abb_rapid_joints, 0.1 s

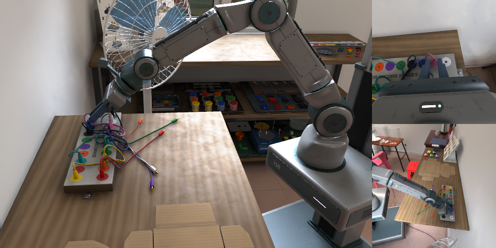R joints 32 33 11 88 -10 14 3, 718 -280 47, 67 -24 -71, -33 -94 0, 19. Torso joints 303. Camera 869 646 545, -38 -78 -50, -90 43 2
MoveAbsJ [31.7,33.2,11.1,88.0,-9.6,14.4,3.0], vmax, fine, tool0;
g_MoveTo 18.7;
Set_torso [302.7];

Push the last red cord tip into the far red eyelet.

MoveAbsJ [32.1,31.6,11.5,89.1,-9.4,14.9,2.9], vmax, fine, tool0;
